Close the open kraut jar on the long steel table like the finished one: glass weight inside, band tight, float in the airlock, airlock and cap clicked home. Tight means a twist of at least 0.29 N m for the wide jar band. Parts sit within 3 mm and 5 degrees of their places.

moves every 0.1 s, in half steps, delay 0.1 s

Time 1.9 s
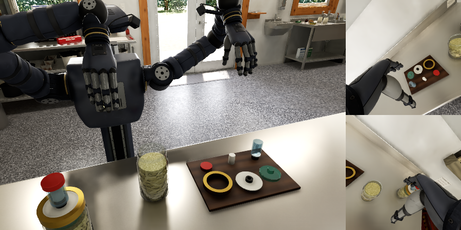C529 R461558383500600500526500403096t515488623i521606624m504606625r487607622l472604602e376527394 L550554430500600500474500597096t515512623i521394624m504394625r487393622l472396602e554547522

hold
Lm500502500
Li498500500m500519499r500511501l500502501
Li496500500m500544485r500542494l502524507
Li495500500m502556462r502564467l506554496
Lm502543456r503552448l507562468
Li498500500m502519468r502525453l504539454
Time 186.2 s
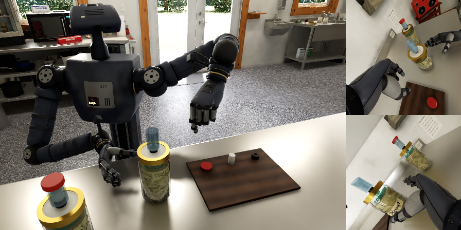C529 R463620388592500461461500408096t515488623i521606624m504606625r487607622l472603603e355647439 L522588392499600500558501582021t515478624i515428625m506457574r490460566l479461559e555549487

L566566536
L564568538
L561570539
L558568536
L556564535
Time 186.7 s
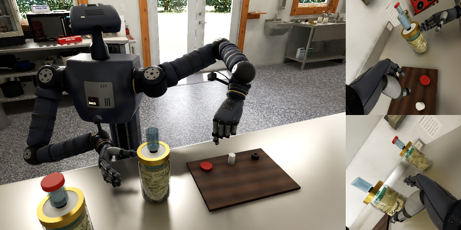C529 R463620388592500461461500408096t515488623i521606624m504606625r487607622l472603603e355647439 L540607402499600500557500582021t515479624i515428625m506457574r490460566l479461559e554555499

L550554529
L539540523
L527526515
L516516509
L507506504
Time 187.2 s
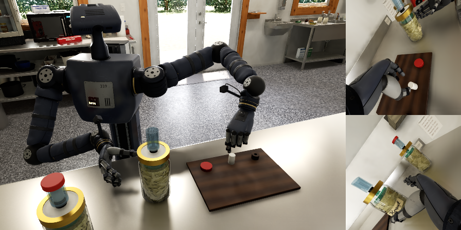C529 R463620388592500461461500408096t515488623i521606624m504606625r487607622l472603603e355647439 L553620409500600500557500582021t515479624i515428625m506457574r490460566l479461559e554559504

hold
hold
hold
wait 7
L500502500
L500512500
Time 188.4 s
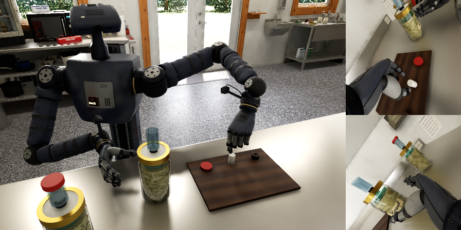C529 R463620388592500461461500408096t515488623i521606624m504606625r487607622l472603603e355647439 L553621410500600500557500582021t515479624i515428625m506457574r490460566l479461559e554560504

L500522500
L498530499
L498536499t500496500i500503500e504502495
L500528500t500495500i500504500e502496492
L500516500t500495500e501500496
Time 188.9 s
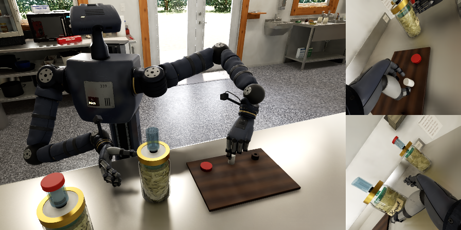C529 R463620388592500461461500408096t515488623i521606624m504606625r487607622l472603603e355647439 L553627410500600500557500582020t515478624i515428625m506457574r490460566l479461559e554561503

L499508502t500496500i500504500
Lt500496500i500504500
Lt500496500i500504500
Lt500496500i500504500
Lt500496500i500504500
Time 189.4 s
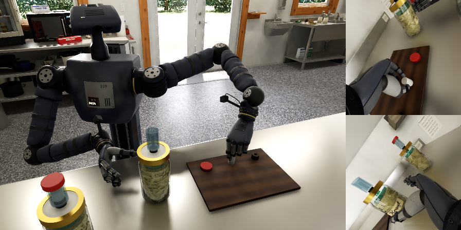C529 R463620388592500461461500408096t515488623i521606624m504606625r487607622l472603603e355647439 L553630410500600500557500582010t515471624i516434625m506457574r490460566l479461559e555561502

Lt500499500i500502500
Lt501494498i501507498m500500498r500500498l500500499
Lt501489496i502512496m500500497r500500497l501500497
Lt501486496i502513496m500500497
Lt501486496i501513496m500500497r500500497
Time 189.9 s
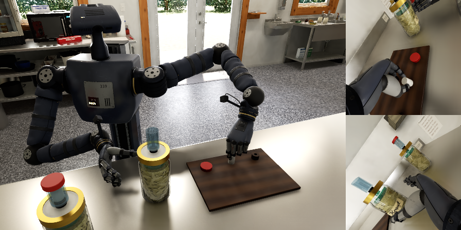C529 R463620388592500461461500408096t515488623i521606624m504606625r487607622l472603603e355647439 L553630410500600500557500582007t515469624i516437625m506457572r490460564l479461557e555561502

Lm500500497r500500497l501500498
Lm500500497l500500498
Lm500500497r500500497l500500498
Lm500500497r500500497l500500498
hold
Lm500500497r500499497l500499498
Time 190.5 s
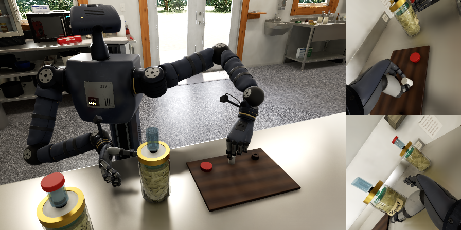C529 R463620388592500461461500408096t515488623i521606624m504606625r487607622l472603603e355647439 L553630410500600500557500582007t515469624i515437625m506456567r490460560l479461554e555561502

hold
hold
Lm500499498r500499499l500499499
hold
L500496500
L500484500i502513496r499499499l500499499
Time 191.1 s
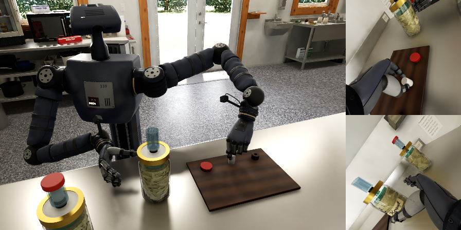C529 R463620388592500461461500408096t515488623i521606624m504606625r487607622l472603603e355647439 L553630410500600500557500582007t515469624i515437625m507455563r490459557l478459551e555561502

L496466499
L487442494
L475424488
L459416483
L447416476
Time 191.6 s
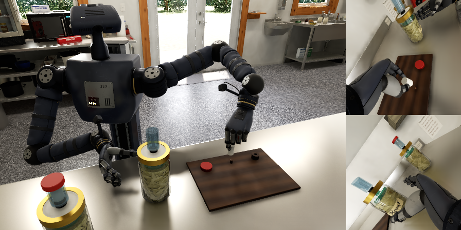C529 R463620388592500461461500408096t515488623i521606624m504606625r487607622l472603603e355647439 L550615408500600500557500582007t515469624i515437625m507455563r490458556l478458551e553558503

L438420471
L433426468e502474473
L431430465e502470467
L429430466
L427432466
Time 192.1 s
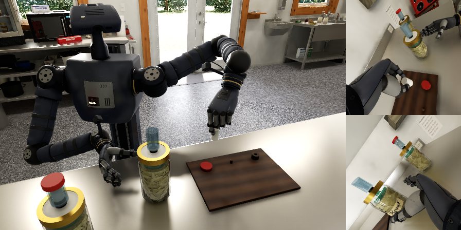C529 R463620388592500461461500408096t515488623i521606624m504606625r487607622l472603603e355647439 L532594400500600500557499582007t515469624i515437625m507455563r490458556l478458551e553551497

L427434466
L426436463e498468447
L422438462e493458445
L418442463e485452443
L418448463e476446446
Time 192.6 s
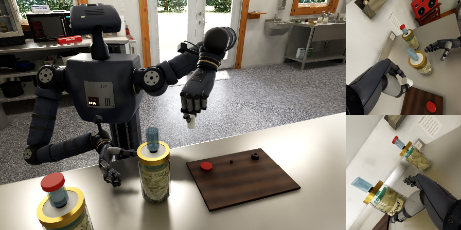C529 R463620388592500461461500408096t515488623i521606624m504606625r487607622l472603603e355647439 L511577390500600501557499582007t515469624i515437625m507455563r490458556l478458551e553542483

L416458460e467440447
L418470461e460442449
L427486466e469460452
L442496473e485482457
L464502482e493492470
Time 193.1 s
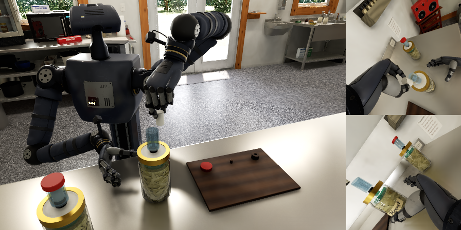C529 R463620388592500461461501408096t515488623i521606624m504606625r487607622l472603603e355647439 L489569380501600501558499582007t515469624i515437625m507455563r490458556l478458551e544527468

L482504490
L492502498
hold
L500498500
hold
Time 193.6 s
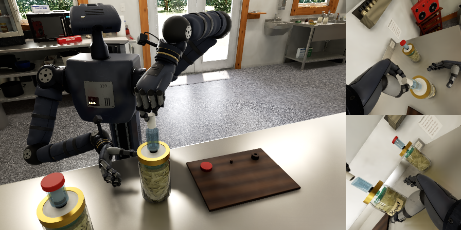C529 R463620388592500461461500408096t515488623i521606624m504606625r487607622l472603603e355647439 L485569378500600500558500582007t515469624i515437625m507455563r490458556l478458551e543526464

hold
hold
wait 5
L499508502
L499518502
L499528502
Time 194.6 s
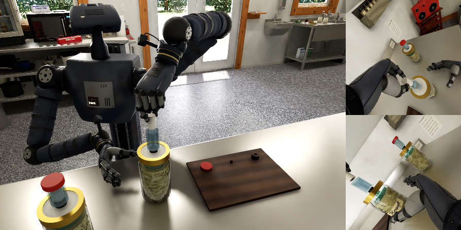C529 R463620388592500461461500408096t515488623i521606624m504606625r487607622l472603603e355647439 L485570378500600500558500582007t515469624i515437625m507455563r490458556l478458551e543526464

L499534502
L498530499
L500524500
L500516500
L499510502
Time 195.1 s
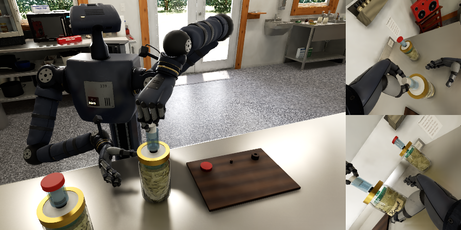C529 R463620388592500461461500408096t515488623i521606624m504606625r487607622l472603603e355647439 L485578378500600500558500582007t515469624i515437625m507455563r490458556l478458551e544528463

hold
L500502500
hold
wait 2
Lt501491498i502508498r500499500
Lt500498500i500502500r500499500
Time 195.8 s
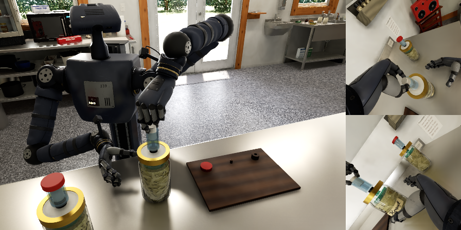C529 R463620388592500461461500408096t515488623i521606624m504606625r487607622l472603603e355647439 L485579378500600500558500582008t515469624i515437625m507455563r490458556l478458551e545528463

Lt500501500i500499500r500501500
Lt500502500i499498500r500501500
Lt500504500i500497500
Li500497500
Lt500503500
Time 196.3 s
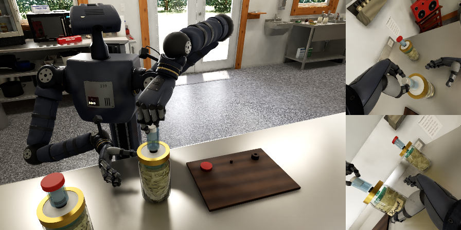C529 R463620388592500461461500408096t515488623i521606624m504606625r487607622l472603603e355647439 L485579378500600500558500582011t515471624i515434625m507455563r490458556l478458551e545528463

Lt500502500m500500501r500500501l500500501
hold
hold
hold
hold
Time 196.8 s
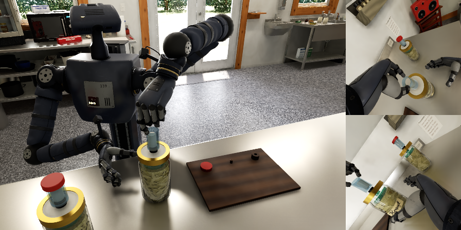C529 R463620388592500461461500408096t515488623i521606624m504606625r487607622l472603603e355647439 L485579378500600500558500582015t514474624i515432625m507455564r490458557l478458551e545528463

hold
hold
hold
Lm500501502r500501502l500500501
Li500499500m500501505r500501504l501502504
Lt501501500m500500506l501501504
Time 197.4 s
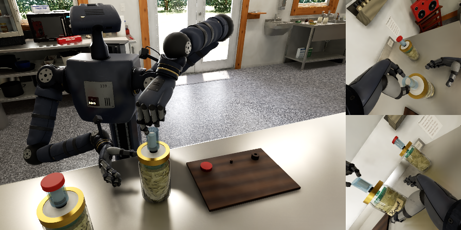C529 R463620388592500461461500408096t515488623i521606624m504606625r487607622l472603603e355647439 L485579378500600500558500582015t514474624i515432625m507456565r490459558l478458552e545528463

Ll501503504
Lm500499504r500500502l501501503
Lr500500502l501501503
Lr500500502l500500503
Lm500500502r500500502l500500502
Lr500500502
Lr500500502
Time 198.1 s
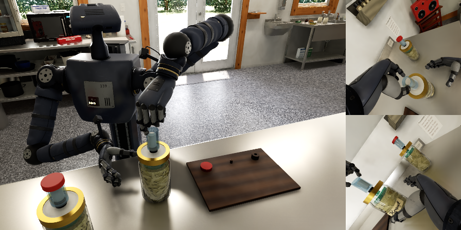C529 R463620388592500461461500408096t515488623i521606624m504606625r487607622l472603603e355647439 L485579378500600500558500582017t515475624i515431625m507456573r490459564l478461559e545528463

Lm500501501
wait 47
L499498502t500504500i500497500
L501494503t500512500i500488500
L504492508t500520500i500480500
L508492513t500525500i500475500
L510492516t500527499i500476499
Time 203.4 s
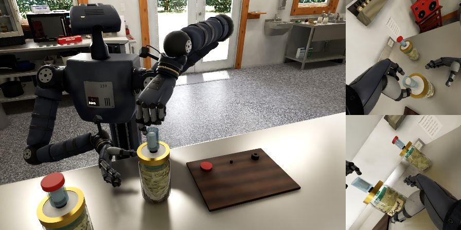C529 R463620388592500461461500408096t515488623i521606624m504606625r487607622l472603603e355647439 L485578379500600500557500582026t515482624i515424626m507457574r490459565l478461559e545528464

L511492516i500483498e504504520
L511494516
L511496516
L511498518
L511498518
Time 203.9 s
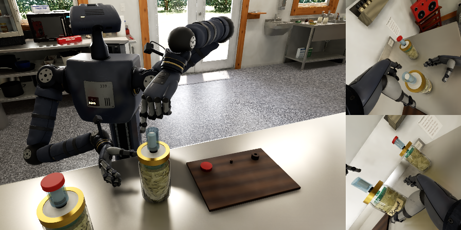C529 R463620388592500461461500408096t515488623i521606624m504606625r487607622l472603603e355647439 L488576383500600500557500582071t515512623i515395624m507457574r490459565l478461559e547531469

L511496516
L511498516
L510500516
L510502516
L507506511
